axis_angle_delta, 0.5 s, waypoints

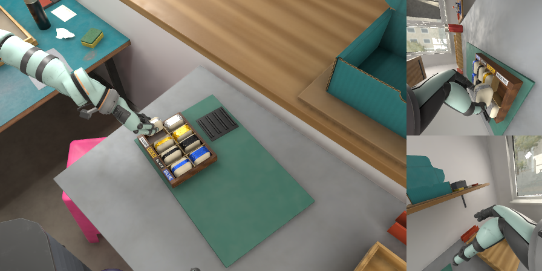R 452 -253 400, 69 56 -45, 67 -73 12, 81, tips 13 -10 103, 18 89 104, 3 90 105. L 485 257 85, 67 11 -73, -16 99 0, 17, tips 13 -18 104, 13 -59 105, 5 -36 57. Base. Camera 406 -331 863, 20 52 -83, 90 -43 -6

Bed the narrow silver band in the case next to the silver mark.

right position: 0.0 0.0 0.0; rotation: -0.77 -0.63 0.05 0.5
left position: 0.0 -0.2 0.0; rotation: -0.14 0.34 0.93 0.4; gripper: 0.2; thumb: 0.0 -0.4 -0.1; index: 0.0 0.4 -0.1; middle: 0.0 0.0 0.0
base: 0.0 0.0 0.0
